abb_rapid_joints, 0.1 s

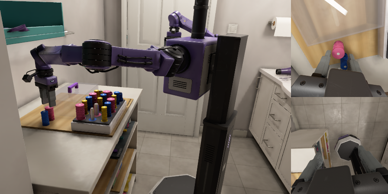R joints 157 89 53 123 46 151 -148, 353 -372 1062, 0 0 -100, -83 -55 0, 94. L joints 115 68 56 80 -49 -98 -53, 527 486 896, 0 0 -100, -100 2 0, 45. Torso joints 691. Camera -314 1008 1266, 50 -79 -34, -84 -55 4
T_ROB_R: MoveAbsJ [156.6,89.1,53.2,123.5,45.5,151.2,-148.2], vmax, fine, tool0;
T_ROB_R: g_MoveTo 94.0;
T_ROB_L: MoveAbsJ [115.1,68.2,56.3,80.0,-49.0,-98.4,-52.7], vmax, fine, tool0;
T_ROB_L: g_MoveTo 44.6;
Set_torso [691.5];

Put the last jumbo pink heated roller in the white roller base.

T_ROB_R: MoveAbsJ [156.6,89.0,53.2,123.4,45.6,151.1,-148.3], vmax, fine, tool0;
T_ROB_L: MoveAbsJ [115.0,67.9,56.4,79.9,-49.3,-97.8,-52.9], vmax, fine, tool0;
